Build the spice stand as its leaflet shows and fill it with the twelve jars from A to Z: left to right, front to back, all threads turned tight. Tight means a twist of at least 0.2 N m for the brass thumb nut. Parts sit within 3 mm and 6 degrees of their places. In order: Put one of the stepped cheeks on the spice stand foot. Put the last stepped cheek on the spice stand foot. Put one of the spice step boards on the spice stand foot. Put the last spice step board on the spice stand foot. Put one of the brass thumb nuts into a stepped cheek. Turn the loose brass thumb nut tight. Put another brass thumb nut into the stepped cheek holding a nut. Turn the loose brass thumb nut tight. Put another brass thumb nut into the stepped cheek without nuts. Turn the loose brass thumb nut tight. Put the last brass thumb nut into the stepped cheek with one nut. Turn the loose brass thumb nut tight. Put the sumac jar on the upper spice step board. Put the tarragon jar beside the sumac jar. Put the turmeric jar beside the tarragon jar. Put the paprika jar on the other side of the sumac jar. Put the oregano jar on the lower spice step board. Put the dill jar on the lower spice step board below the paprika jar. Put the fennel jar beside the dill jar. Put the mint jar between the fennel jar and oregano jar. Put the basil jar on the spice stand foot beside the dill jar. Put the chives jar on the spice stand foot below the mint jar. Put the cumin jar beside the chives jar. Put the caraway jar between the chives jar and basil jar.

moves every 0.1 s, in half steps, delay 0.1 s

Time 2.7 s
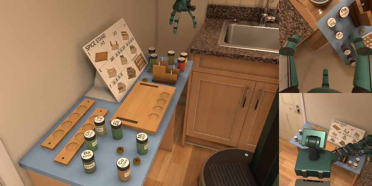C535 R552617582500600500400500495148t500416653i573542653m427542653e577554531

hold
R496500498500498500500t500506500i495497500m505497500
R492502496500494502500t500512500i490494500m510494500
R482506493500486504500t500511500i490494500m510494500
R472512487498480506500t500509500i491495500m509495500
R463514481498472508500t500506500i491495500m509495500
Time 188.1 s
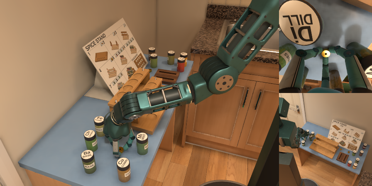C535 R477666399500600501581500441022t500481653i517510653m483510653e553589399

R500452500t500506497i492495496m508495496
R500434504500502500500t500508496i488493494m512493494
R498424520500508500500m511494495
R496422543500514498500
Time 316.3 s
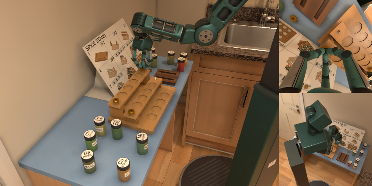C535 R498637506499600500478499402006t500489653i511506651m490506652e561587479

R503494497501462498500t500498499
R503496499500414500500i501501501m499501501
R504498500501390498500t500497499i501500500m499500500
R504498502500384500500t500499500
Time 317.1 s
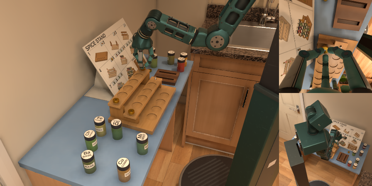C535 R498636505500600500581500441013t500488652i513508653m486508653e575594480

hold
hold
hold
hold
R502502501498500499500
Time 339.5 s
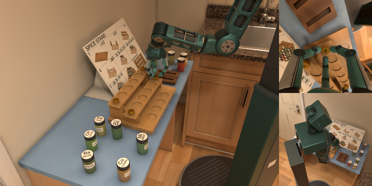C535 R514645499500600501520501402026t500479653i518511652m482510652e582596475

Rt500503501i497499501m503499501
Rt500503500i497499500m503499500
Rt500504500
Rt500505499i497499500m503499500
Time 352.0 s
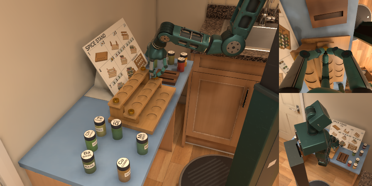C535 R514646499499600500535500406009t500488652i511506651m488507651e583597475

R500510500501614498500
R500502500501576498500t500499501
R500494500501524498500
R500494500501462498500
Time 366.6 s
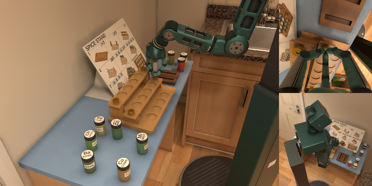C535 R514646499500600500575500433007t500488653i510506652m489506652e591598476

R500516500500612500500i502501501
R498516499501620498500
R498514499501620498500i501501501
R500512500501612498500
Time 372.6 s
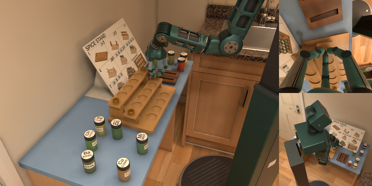C535 R514646499501600500552499415008t500488653i512507652m489506652e585597475

R498510504501430503500
R499516502499480502500
R502516501500542500500
R503516499498590499500
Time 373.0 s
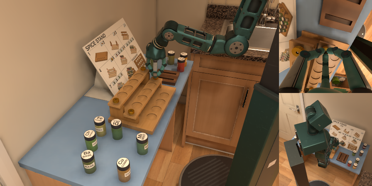C535 R514646499500600500575500434008t500488653i511506652m490506652e591598476

R500516500499614497500i501501501
R500516500501620498500t500499499
R500514500501622498500t500498499
R500512500501614498500
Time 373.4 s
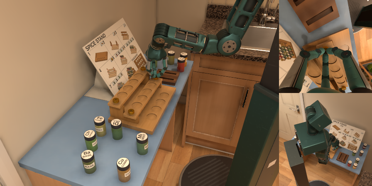C535 R514646499499600500505500400008t500488652i511506651m490506651e580596475

R499504502501576498500
R500496500502526496500
R500494500501462498500t500501500
R502496501500414500500
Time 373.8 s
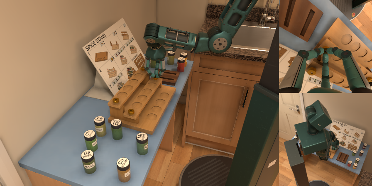C535 R513646499500600500484500401009t500487652i512507652m489506652e576595476

R504498500500388500500
R504498502502384501500
R502500501502382501500
R499500502500390500500
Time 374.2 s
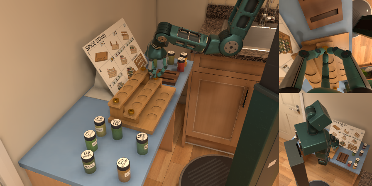C535 R514646499501600500560500420009t500487652i512507653m489506652e588598475

R498500504499430502500
R498500504501472503500
hold
hold
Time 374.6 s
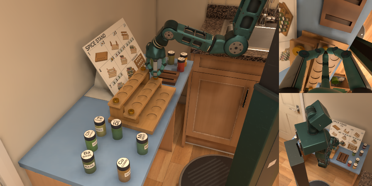C535 R513646499500600501582500443009t500487652i512507653m489506652e592598476

hold
hold
R500510500
R501518498498508499500
R503516499498546499500
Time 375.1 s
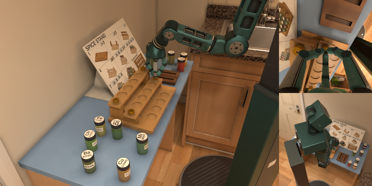C535 R513646499500600501582501443009t500487652i512507652m489506652e592598476

R503516499498590499500
R501516498501614498500
R499516497501620498500
R498514499501620498500
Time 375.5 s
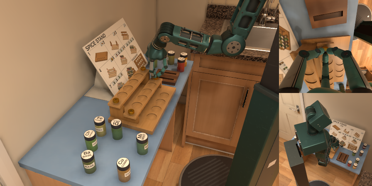C535 R514646499499600500544500410008t500487652i511506651m490506652e586597475

R500512500501612498500
R500504500501572498500
R500496500501524498500
R498496499501460498500
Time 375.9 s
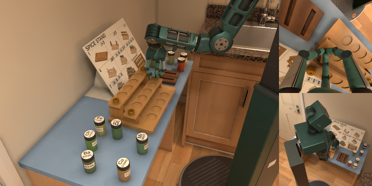C535 R514646499500600500473500404008t500487652i511506652m490506652e575594476

R500496500500412500500
R504498500500388500500
R504498500500384500500
R502500501500382500500
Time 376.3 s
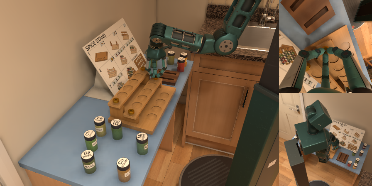C535 R514646499501600500532500405009t500487652i512507653m489506652e586597475

R497502501499390502500
R497510503499428502500
R499516502501478503500
R502516501500540500500
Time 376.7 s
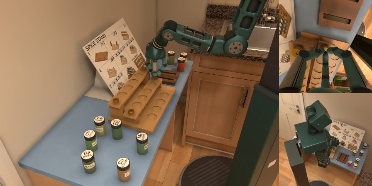C535 R513646499501600500582500442009t500487652i512507652m489506652e592598476

R502516501498590499500
R500516500498614499500i502501501
R500516500501620498500
R500514500501622498500i501501501
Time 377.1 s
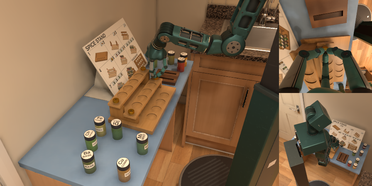C535 R514647499499600499535500407008t500487652i511506651m490506651e583597475

R500512500501614498500
R502504501503576499500
R500496500502526496500
R500496500501462498500
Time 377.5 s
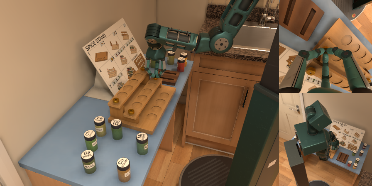C535 R514646499499600500473500404008t500487652i511506652m490506652e575594476

R500496500500414500500
R504498500500388500500
R504498502500382500500
R502500501500382500500
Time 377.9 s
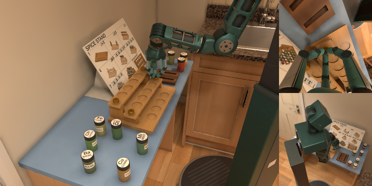C535 R513646499501600499522499403009t500487652i512507652m489506652e582597475

R499502502501390503500
R498510504501428503500
R501516503501480503500
R502516501500542500500
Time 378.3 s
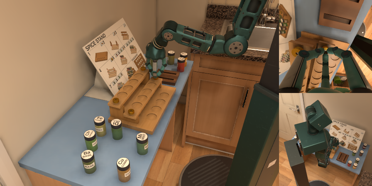C535 R513646499500600500581500441009t500487652i512507652m489506652e592598476

R502516501498590499500
R500516500499614497500
R500514500501620498500i502501501
R500514500501622498500i501500501
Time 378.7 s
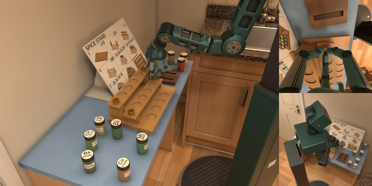C535 R514647499500600500535500406008t500487652i511506651m490506651e583597475

R500512500501614498500
R502504501501576498500
R502496501502526496500
R502494501501462498500
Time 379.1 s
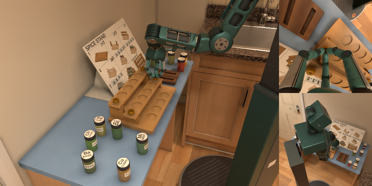C535 R514647499499600500473499404007t500487652i510506651m490506651e575594476

R502496501501414498500
R504498500500388500500
R504498502500382500500
R502500501500382500500
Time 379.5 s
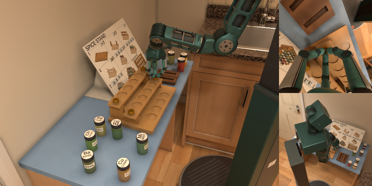C535 R514646499501600499523499403009t500487652i512507652m489506652e582597475

R499502502501390503500
R497510503501430503500
R499516502501480503500
R502516501500542500500
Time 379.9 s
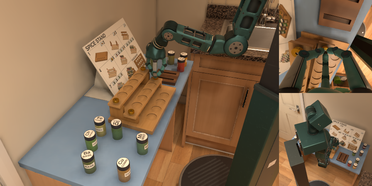C535 R513647499500600501582500443009t500487652i512507652m490506652e592598476

R502514501498590499500
R501514503499614497500t500501501m498501502
R501514503501620498500t500502501i500500501
R502514501501622498500t500503501m497502502
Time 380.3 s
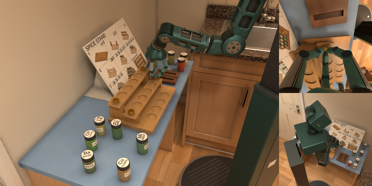C535 R514647499499600499545500411008t500487652i512507652m491505651e586597475

R502512501501614498500m498501501
R503504499502576496500t500501500i499500500
R503496499502526496500
R501496498499462497500t500498499
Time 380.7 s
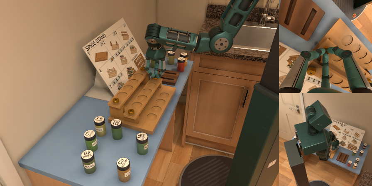C535 R514647499500600500474500404008t500489653i513507653m490506652e575594476

R501496498498414499500t500497499
R503498499500388500500
R504498502502384501500
R503498503500382500500t500501500
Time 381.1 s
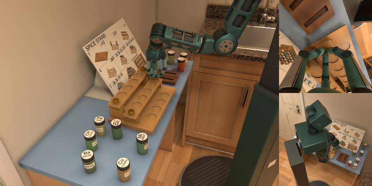C535 R513646499501600500523499403010t500487652i513507653m489506652e582597475

R499502502499390502500
R497510501501430503500
R499518502501480503500
R502514501500540500500
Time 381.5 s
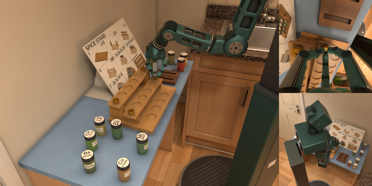C535 R513647499500600501582500442009t500488652i513507653m490506651e592598475

R502514501498588499500
R500514500499616497500
R500514500499622497500t500501501
R500514500501622498500i501500501m497501502
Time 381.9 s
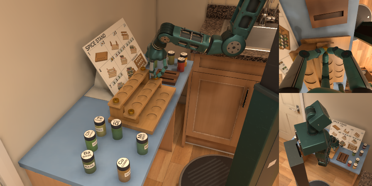C535 R514647499500600500545500411008t500488652i512507652m491505651e586597475

R500512500501614498500i501500501
R501504498501576498500t500498502m499501501
R501496498501526498500
R501496498501462498500t500498499
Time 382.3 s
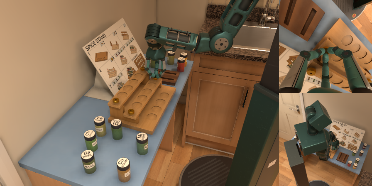C535 R513647499499600500474500404009t500489653i513508653m490506651e575594476

R503496499501414498500t500497499
R504498500501388498500t500500499
R504498502500384500500
R502500501500384500500
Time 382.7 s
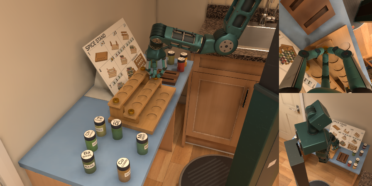C535 R514646499501600500533500406010t500487652i513508653m490506652e586597475

R499500502499390502500
R498500504501430503500
R498498504501472503500
hold
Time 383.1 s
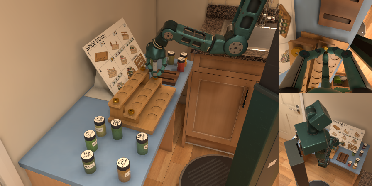C535 R514646499500600500581500441009t500488652i513508653m490506652e592598476

hold
R500510500
R500520500500508500500
R502518501498546499500
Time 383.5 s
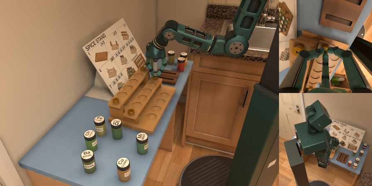C535 R513647499500600500582500443009t500488652i513508653m491505651e592598476

R502514501498588499500
R500514500499614497500
R500514500501620498500t500499501m498501501
R499514497501622498500t500498502i501500501m497502502
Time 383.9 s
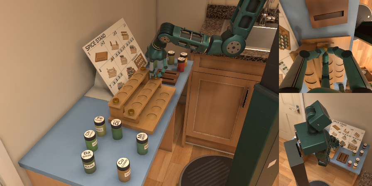C535 R514647499500600500535500406007t500489652i513507653m491505650e583597475

R497512497501612498500t500497502i500500501m499501501
R499504497501574498500
R501496498
R499494497t500499500
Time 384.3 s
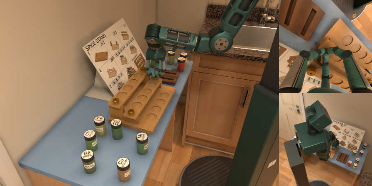C535 R514647499500600501473501404008t500488653i513507653m491505651e575594476

R500496500498502499500t500500499
Rt500501499
hold
R500500500500498500500t500497500i501500499m496502501
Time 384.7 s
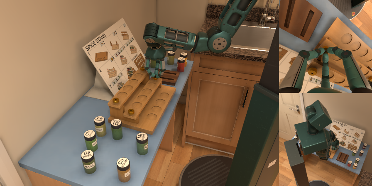C535 R514646499500600500472500404009t500487652i513507653m491505651e574594476

R498500499501486498500t500491500i506503499m491505501
R498500499501470498500t500489500i508504499m490506501
R500500500500446500500t500492500
R503500499499426502500
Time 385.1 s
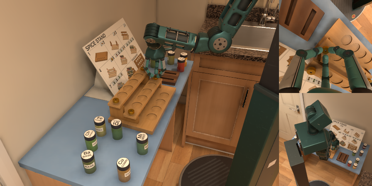C535 R513646499501600500486500401025t500478652i518510652m483510652e577595475

R502500501499416502500
R502500501500420500500
R499506502502448501500
R500514500
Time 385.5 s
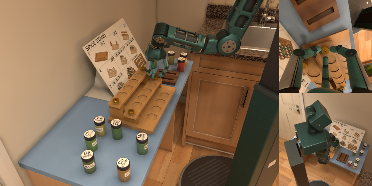C535 R514646499501600500535500406030t500476652i520512652m480512652e584597475

R500520500
R500520500
R500512500
hold
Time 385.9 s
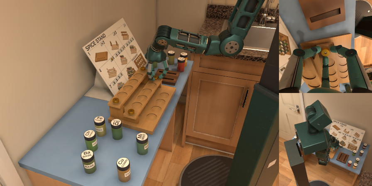C535 R513650499500600501543500410030t500476652i520512652m480512652e586597475

hold
Rt500505500i496498500m504498500
hold
Rt500505500i496498500m504498500
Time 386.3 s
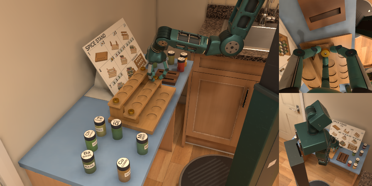C535 R514650499500600501543501410027t500479653i519511652m481511652e587597475

R500500500500502500500t500505500i496498500m504498500
Rt500501500i499500500m501500500
R500502500500504500500t500510496i488493494m512493494
R500502500500512500500t500519490i477487485m523487485
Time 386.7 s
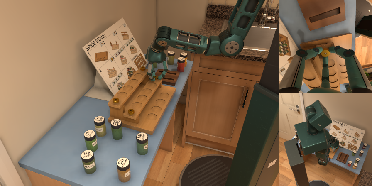C535 R514650499500600501542501409022t500481653i517510653m483510653e586597475

R500500500500522500500t500525484i470482477m530482477
R500500500500528500500t500524485i471483478
R500500500500532500500i471484480m529483479
R499498502500532500500
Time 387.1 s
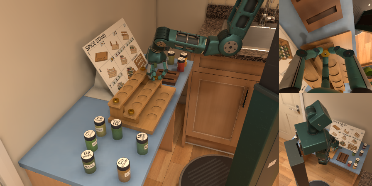C535 R514650499500600501528501404018t500483652i515509651m485509651e584597475

R499498502500532500500i472484480m528484480
R501498503500534500500
R501498503500532500500
R501498503498522499500
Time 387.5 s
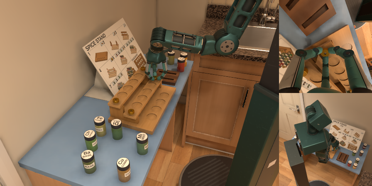C535 R513650499500600501506501400018t500482652i515508651m486508651e580596475

hold
hold
R501498503500500500500t500519490i479487486m521487486
Rt500507497i492495496m508495496
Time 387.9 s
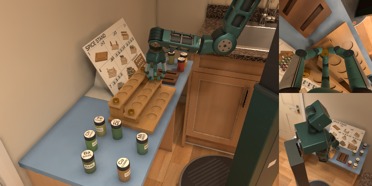C535 R513650499500600500500500400018t500482652i515508651m486508651e579596475

Rt500499500i501500500m499500500
R501500503500500500500t500499500
Rt500499500i501501500m499501500
R501500503500496500500t500498500i501501500m499501500
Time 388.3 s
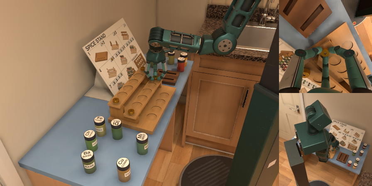C535 R513650499500600500500500400022t500480652i517510652m484509652e579596475

R501500503500486500500m499500499
R500500500500476500500
R500500500500470500500i500500499
R500500500500470500500i500500499
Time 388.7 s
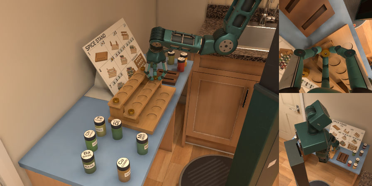C535 R513650499500600500512500401026t500478652i518510652m482510651e582596475

R500500500500470500500
R500500500500470500500
R500500500500470500500
R500500500500472500500
